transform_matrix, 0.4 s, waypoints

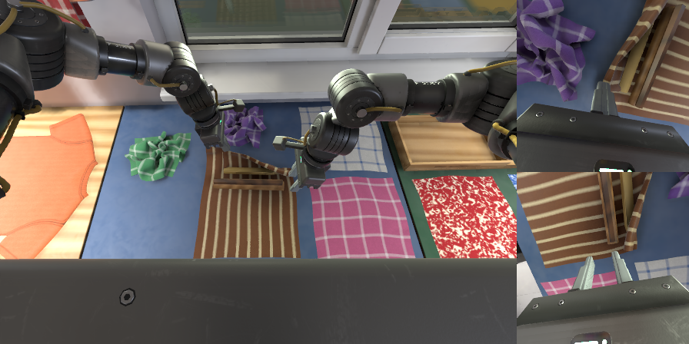R 409 -95 874, 0 24 -97, 100 3 0, 33. L 537 96 842, -3 -24 -97, -100 -2 4, 0. Base. Head 0 62. Camera 115 0 1475, 47 0 -88, 0 -100 0
right matrix: -0.026 1.000 -0.004 0.409 0.970 0.026 0.242 -0.095 0.242 0.003 -0.970 0.874; gripper: 0.033
left matrix: 0.028 -0.999 -0.034 0.537 -0.971 -0.019 -0.239 0.096 0.238 0.040 -0.971 0.842; gripper: 0.000
base: 0.000 0.000 0.000
head: -0.001 1.081

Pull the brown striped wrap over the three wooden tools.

right matrix: -0.027 1.000 -0.005 0.409 0.970 0.028 0.241 -0.095 0.241 0.002 -0.971 0.874
left matrix: 0.045 -0.994 -0.100 0.551 -0.981 -0.024 -0.194 0.097 0.190 0.107 -0.976 0.822
head: -0.004 1.082
